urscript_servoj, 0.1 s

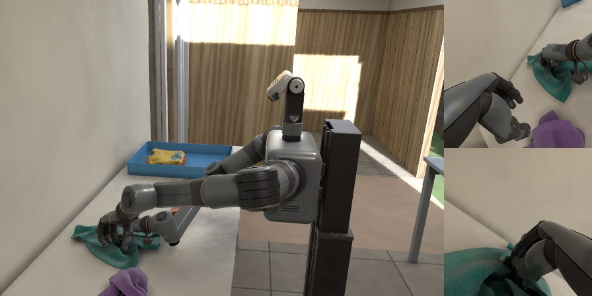R joints 54 18 -83 72 -21 -74 108, 675 45 842, 62 -9 -78, 77 -11 62, 0, tips 18 45 120, 24 58 124, 6 58 124, -13 53 121. L joints 97 101 -108 125 89 -29 13, 555 285 981, 6 -4 -100, -85 52 -7, 38, tips 17 -19 124, 26 -74 124, 6 -74 124, -15 -75 121. Torso joints 627. Base. Camera 153 1264 1605, 10 -95 -30, -99 -11 3
servoj([0.9398, 0.3064, -1.4435, 1.2591, -0.3652, -1.2876, 1.8925]) # right
rq_move(255) # right
set_thumb([0.018, 0.045, 0.120]) # right
set_index([0.024, 0.058, 0.124]) # right
set_middle([0.006, 0.058, 0.124]) # right
set_ring([-0.013, 0.053, 0.121]) # right
servoj([1.6863, 1.7584, -1.8791, 2.1769, 1.5513, -0.5026, 0.2291]) # left
rq_move(153) # left
set_thumb([0.017, -0.019, 0.124]) # left
set_index([0.026, -0.074, 0.124]) # left
set_middle([0.006, -0.074, 0.124]) # left
set_ring([-0.015, -0.075, 0.121]) # left
set_torso([0.627])
set_base([0.000, 0.000, 0.0000])

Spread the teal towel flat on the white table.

servoj([0.9583, 0.3683, -1.4211, 1.3573, -0.2875, -1.2760, 1.8313]) # right
set_thumb([0.021, 0.068, 0.108]) # right
set_index([0.022, 0.039, 0.116]) # right
set_middle([0.006, 0.049, 0.120]) # right
set_ring([-0.013, 0.052, 0.121]) # right
servoj([1.6856, 1.7580, -1.8797, 2.1766, 1.5503, -0.5014, 0.2293]) # left
rq_move(154) # left
set_ring([-0.015, -0.074, 0.121]) # left
set_base([0.000, 0.000, 0.0002])
